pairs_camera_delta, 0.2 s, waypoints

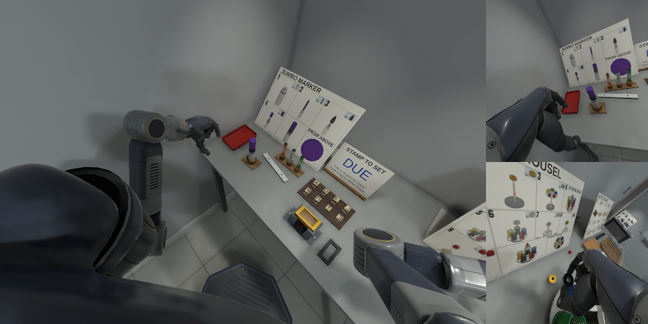R 668 355 393, 1 59 80, 92 30 -23, 13, tips 18 27 106, 18 66 108, 7 44 66, -10 42 59, -21 41 53. L -102 -65 604, 26 51 82, -38 84 -40, 42, tips 15 -8 125, 15 -85 126, 7 -44 74, -10 -40 66, -21 -39 59. Base. Camera 681, 0 -59 -81

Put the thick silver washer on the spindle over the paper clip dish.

R: position x=-22 y=+22 z=-39 rotation rx=+0.0 ry=+0.4 rz=+1.6 grip=-13 thumb thumb_x=+0 thumb_y=+2 thumb_z=-1 index index_x=+1 index_y=-5 index_z=-2 middle middle_x=+0 middle_y=+1 middle_z=-2 ring ring_x=-1 ring_y=+1 ring_z=-1 little little_x=+0 little_y=+1 little_z=-1 | L: position x=+0 y=+0 z=+0 grip=-1 thumb thumb_x=+0 thumb_y=+0 thumb_z=+0 index index_x=+0 index_y=+1 index_z=+0 middle middle_x=+0 middle_y=+0 middle_z=-1 ring ring_x=+0 ring_y=+0 ring_z=-1 little little_x=+0 little_y=+0 little_z=+0 | base forward=+0 left=+0 turn_left=+0.0
